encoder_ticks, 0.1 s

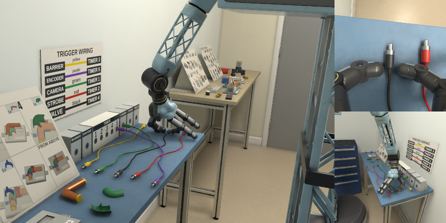R joints 65 90 28 90 61 -50 48, 471 -520 867, -11 -47 -88, -99 2 12, 21, tips 0 -23 156, 30 125 157, 0 22 160, -30 125 157. Torso joints 917. Camera 48 921 1350, 28 -93 -25, -95 -30 6
2785,3072,2363,3071,2743,1475,2593,21,0,-23,156,30,125,157,0,22,160,-30,125,157,917

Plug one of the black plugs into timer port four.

2783,3074,2362,3068,2746,1474,2590,14,0,-20,158,30,125,157,0,17,160,-30,125,156,917
